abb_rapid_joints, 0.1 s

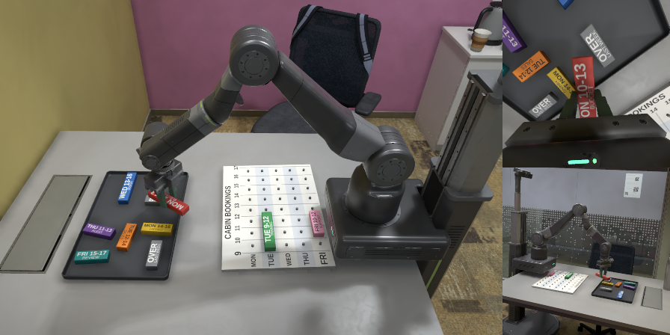R joints -1 58 71 0 51 35, 653 -51 94, 0 0 -100, -56 -83 0, 31. Torso joints 483. Base. Camera 400 793 932, 0 -77 -64, -100 -1 1
MoveAbsJ [-1.4,58.1,70.6,-0.1,51.0,35.2], vmax, fine, tool0;
g_MoveTo 31.2;
Set_torso [482.8];
Set_base [0.0,0.0,0.0];

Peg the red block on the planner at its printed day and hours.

MoveAbsJ [-1.9,53.0,82.9,-0.1,44.4,48.7], vmax, fine, tool0;
g_MoveTo 21.0;
Set_base [-0.2,0.0,0.0];
